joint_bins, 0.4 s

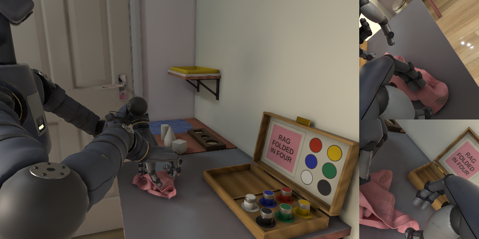R joints 75 63 -91 137 27 -57 67, 462 -142 856, 25 10 -96, 88 40 26, 36, tips 15 21 124, 24 72 125, 6 73 125, -10 40 66, -22 39 59. L joints 42 23 -46 116 66 -87 -19, 410 0 827, 0 0 -100, -7 100 0, 32, tips 15 -24 124, 23 -71 125, 6 -72 125, -10 -40 66, -21 -39 60. Torso joints 591. Base. Camera 307 -790 1216, 28 92 -26, 96 -29 0

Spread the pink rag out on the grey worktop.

143 127 116 99 192 166 55 95 128 128 128 128 128 128 128 128 128 128 128 128 128 128 128 118 131 124 124 122 138 119 87 128 128 128 129 128 128 128 128 128 127 129 128 128 128 128 128 128 128 128
